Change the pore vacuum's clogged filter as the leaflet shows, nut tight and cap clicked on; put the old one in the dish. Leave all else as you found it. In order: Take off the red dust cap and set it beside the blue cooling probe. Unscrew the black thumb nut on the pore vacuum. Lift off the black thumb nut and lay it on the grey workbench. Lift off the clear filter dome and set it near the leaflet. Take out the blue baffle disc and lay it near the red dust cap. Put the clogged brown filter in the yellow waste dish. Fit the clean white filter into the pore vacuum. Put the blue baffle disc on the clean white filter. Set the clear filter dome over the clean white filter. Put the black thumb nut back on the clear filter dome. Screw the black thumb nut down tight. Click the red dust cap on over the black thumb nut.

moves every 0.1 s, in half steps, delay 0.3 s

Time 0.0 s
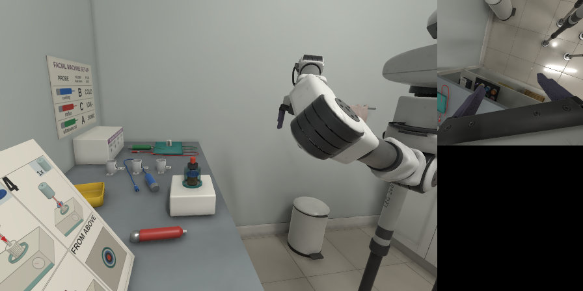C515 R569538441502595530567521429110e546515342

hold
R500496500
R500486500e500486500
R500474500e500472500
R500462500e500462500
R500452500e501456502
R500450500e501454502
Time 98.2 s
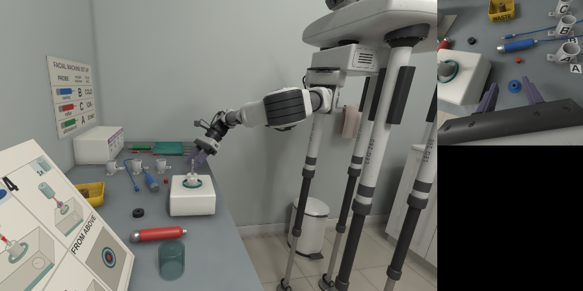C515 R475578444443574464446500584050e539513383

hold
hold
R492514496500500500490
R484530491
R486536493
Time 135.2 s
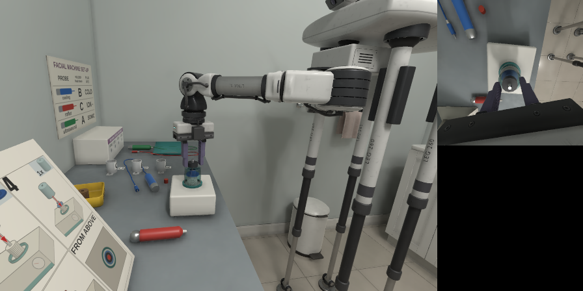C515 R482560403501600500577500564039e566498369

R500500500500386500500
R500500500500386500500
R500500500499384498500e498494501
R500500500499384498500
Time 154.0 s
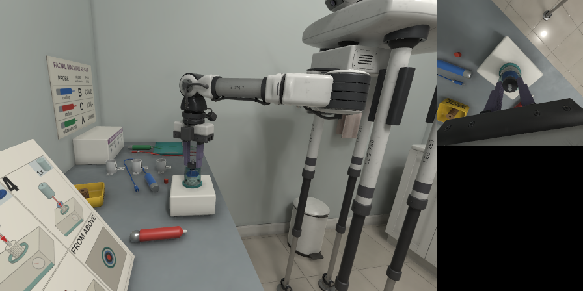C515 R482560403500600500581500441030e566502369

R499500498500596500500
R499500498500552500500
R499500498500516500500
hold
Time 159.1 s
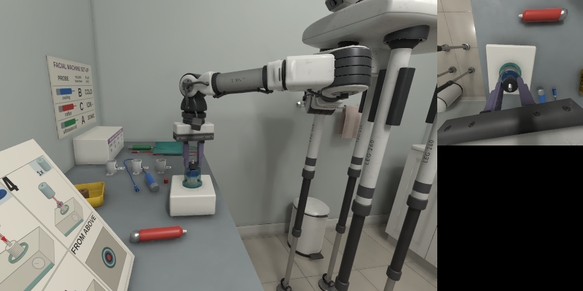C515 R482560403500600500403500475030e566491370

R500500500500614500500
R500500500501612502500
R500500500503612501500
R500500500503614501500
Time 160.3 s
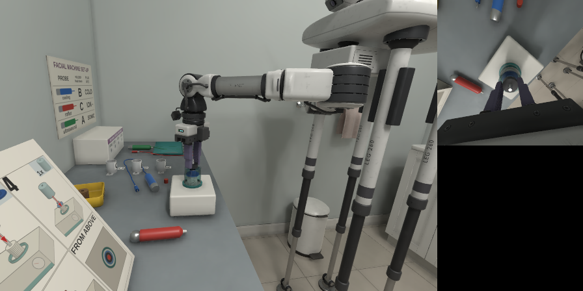C515 R482560403500600500567500574030e566498369

R501500497502612499500
R501500497500598500500
R501500497500582500500
R501500497500566500500e502510499
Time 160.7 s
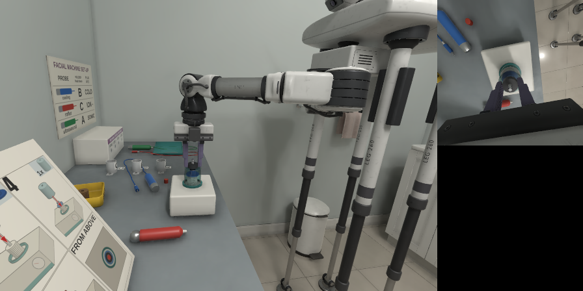C515 R482560403500600500600500498030e566500369

R499500498500554500500
R499500498500540500500
R499500498500528500500
R499500498500518500500
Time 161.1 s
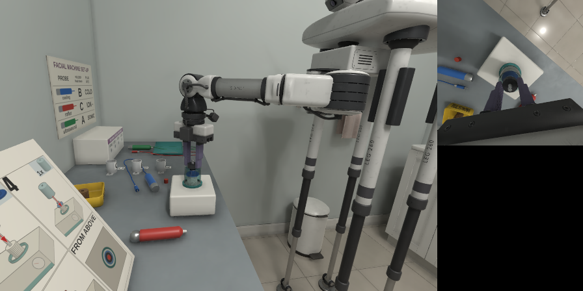C515 R482560403500600500582500443030e566501369

hold
hold
R499500498500502500519
hold
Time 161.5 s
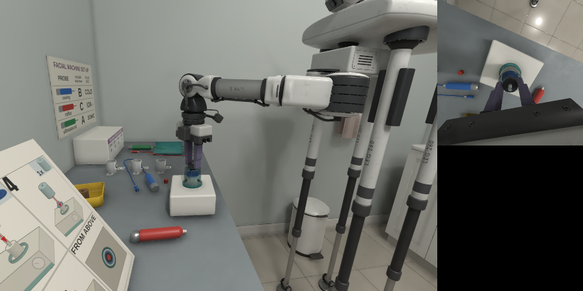C515 R482560403500600500571500429030e566502369

hold
hold
hold
hold
R500498500
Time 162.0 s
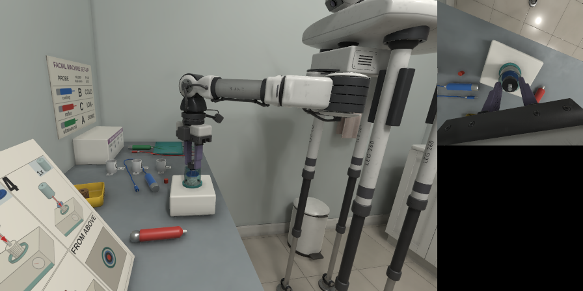C515 R482560403500600500570500429049e566502369

R500484500
R500466500
R496448505498488504500
R491436511496470508500
R482458524495444513500
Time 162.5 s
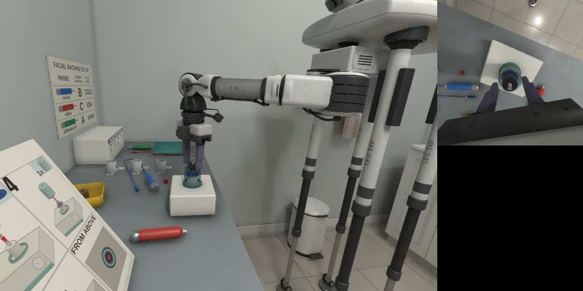C515 R482558403500600500570500429049e566500369

R473494535495420521500
R468518541497408524500e480500506
R469524543499406527500e476508507
R470526542504408531500
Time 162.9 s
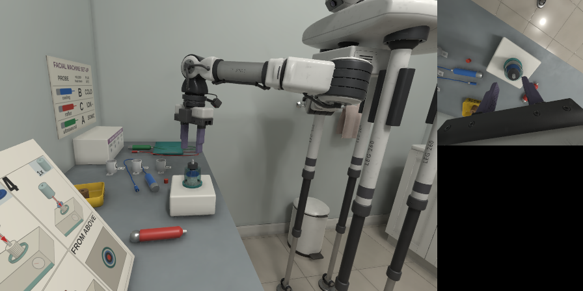C515 R479548407493600496589505454049e565493370

R469526540506408534500
R468524541510408537500
R468524541514410539500e466530514
R468522541520412540500e464542515
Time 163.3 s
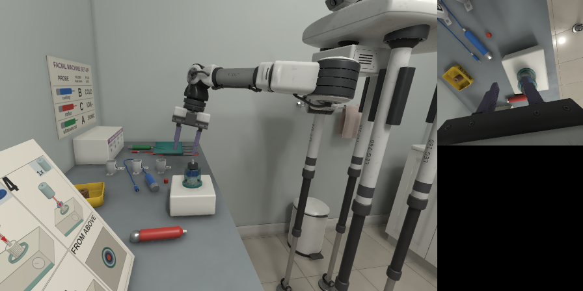C515 R472553416477596486594525521049e559495372

R470522542522414543500e466554514
R469524540526416545500
R470526542529418546500
R469532540533420548500
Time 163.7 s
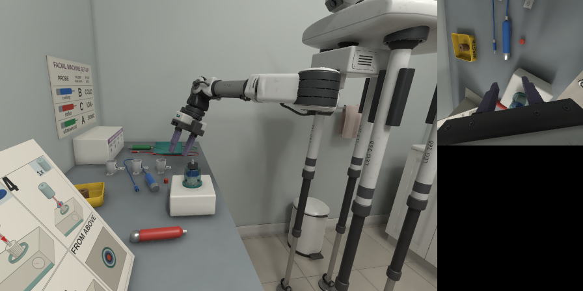C515 R465558425463590477550540577049e551504375

R469540540534422550500
R474556537531434546500
R480568531527450537500
R488562518518470524500
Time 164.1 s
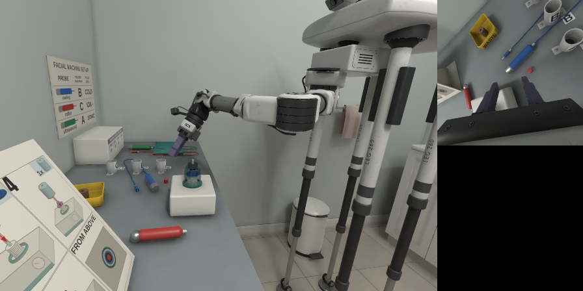C515 R458565434449580469482525595049e543520381

R493544507508486512500
R498524501
hold
hold
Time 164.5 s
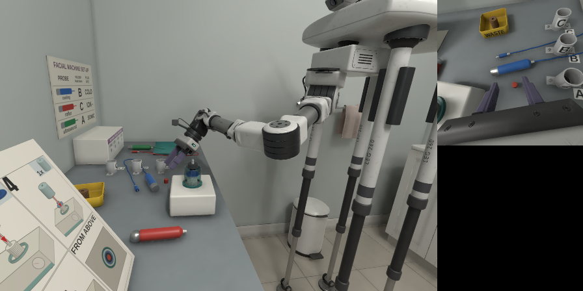C515 R455578440442573465450501586049e542534387

hold
hold
R492516496500500500491
R484534491500498500500
R487542495
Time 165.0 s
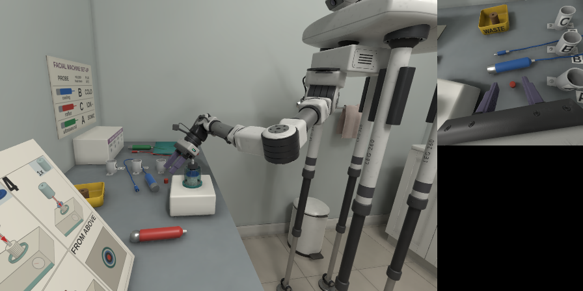C515 R455580440441573465449500586049e542535387

R492540498
R497530499e499506503
R500518500e496492498
R500508500e496492498
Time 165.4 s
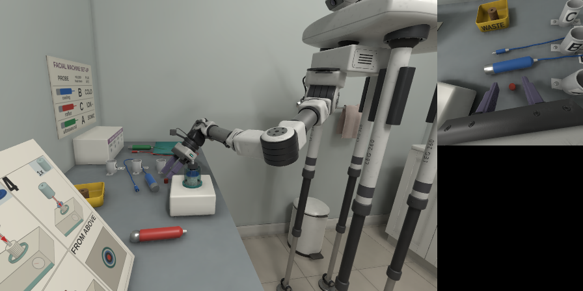C515 R452587439442573464448500585045e542538388

Re499496498
hold
hold
R500500500500500500460
